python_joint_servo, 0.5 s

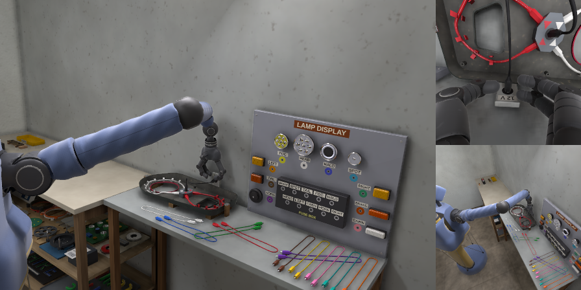R joints -5 112 -11 82 -71 19 44, 556 -950 121, 9 -9 -99, 74 67 1, 30, tips 0 -27 159, 15 25 160, -15 26 160. Torso joints 593. Base. Camera -1272 -596 832, 94 -19 -28, -19 -98 4
arm.servo_j([-0.087, 1.958, -0.200, 1.424, -1.233, 0.339, 0.760])
arm.gripper.move(0.030)
arm.move_thumb(0.000, -0.027, 0.159)
arm.move_index(0.015, 0.025, 0.160)
arm.move_middle(-0.015, 0.026, 0.160)
torso.move(0.593)
base.move(0.000, 0.000, 0.000)

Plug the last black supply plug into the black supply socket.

arm.servo_j([-0.121, 1.945, -0.187, 1.414, -1.223, 0.340, 0.758])
arm.gripper.move(0.024)
arm.move_thumb(0.000, -0.024, 0.158)
arm.move_index(0.015, 0.019, 0.159)
arm.move_middle(-0.015, 0.021, 0.159)
